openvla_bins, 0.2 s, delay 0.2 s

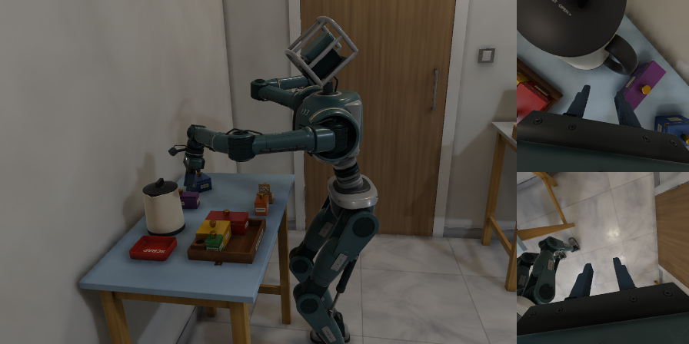R 276 -276 2197, 7 93 36, 28 -37 89, 37. L -269 53 1609, -21 94 27, -31 -33 89, 46. Base. Camera 745, -6 -93 -36

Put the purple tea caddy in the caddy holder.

128 128 128 128 128 128 87 115 122 153 126 126 136 106 128 128 128
